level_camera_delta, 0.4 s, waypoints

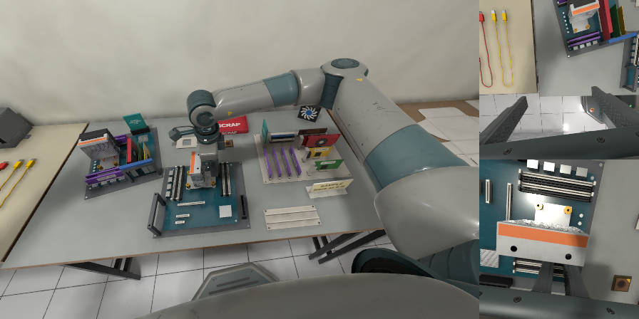R -88 525 362, 0 100 0, -10 0 99, 17. L -554 259 190, 0 100 0, 97 0 23, 128. Base. Head -12 52. Camera 565, 0 79 62, 100 0 0

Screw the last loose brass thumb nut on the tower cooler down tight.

R484500501500500500499 L500500499 B500500500
